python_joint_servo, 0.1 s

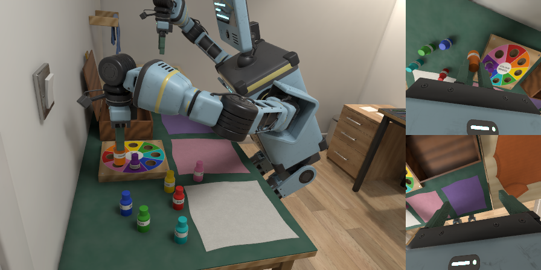R joints 161 43 -88 92 -60 115 -124, 468 -249 321, 0 0 -100, 0 -100 0, 110. L joints 140 45 -90 71 -83 104 -145, 609 364 164, 0 1 -100, 15 -99 -1, 21. Torso joints 293. Base. Camera 547 1063 551, -21 -87 -44, -98 19 11
right.servo_j([2.809, 0.756, -1.535, 1.600, -1.055, 2.009, -2.171])
right.gripper.move(0.110)
left.servo_j([2.442, 0.791, -1.579, 1.237, -1.454, 1.810, -2.530])
left.gripper.move(0.021)
torso.move(0.293)
base.move(0.000, 0.000, 0.000)

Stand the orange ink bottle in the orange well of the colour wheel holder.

right.servo_j([2.812, 0.754, -1.534, 1.597, -1.054, 2.012, -2.171])
left.servo_j([2.445, 0.723, -1.571, 1.252, -1.435, 1.808, -2.479])
left.gripper.move(0.015)
torso.move(0.291)
